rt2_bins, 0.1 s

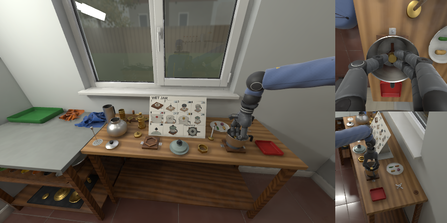R 596 -543 91, -1 0 -100, 95 -31 -1, 13, tips 0 -18 175, 15 17 177, -15 18 177. Base. Camera 144 -23 576, 86 -15 -49, -17 -98 -1

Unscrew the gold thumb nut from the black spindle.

0 128 127 128 128 128 160 255 128 128 128 128 128 128 128 128 128 128 128 128
